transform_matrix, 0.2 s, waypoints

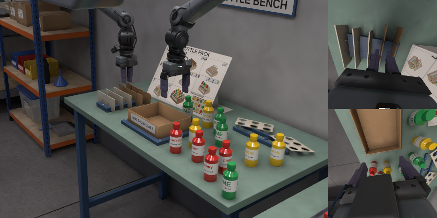R 344 -74 193, 0 0 -100, 100 0 0, 94. L 412 376 110, 1 1 -100, 100 -1 1, 21. Base. Camera -601 -1205 704, 58 73 -37, 79 -61 3
right matrix: 0.002 1.000 -0.001 0.344 1.000 -0.002 -0.001 -0.074 -0.001 -0.001 -1.000 0.193; gripper: 0.094
left matrix: 0.006 1.000 0.005 0.412 1.000 -0.006 0.006 0.376 0.006 0.005 -1.000 0.110; gripper: 0.021
base: 0.000 0.000 0.000

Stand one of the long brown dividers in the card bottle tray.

right matrix: 0.003 1.000 -0.001 0.344 1.000 -0.003 0.000 -0.075 0.000 -0.001 -1.000 0.193
left matrix: 0.006 1.000 0.005 0.412 1.000 -0.006 0.006 0.376 0.006 0.005 -1.000 0.104
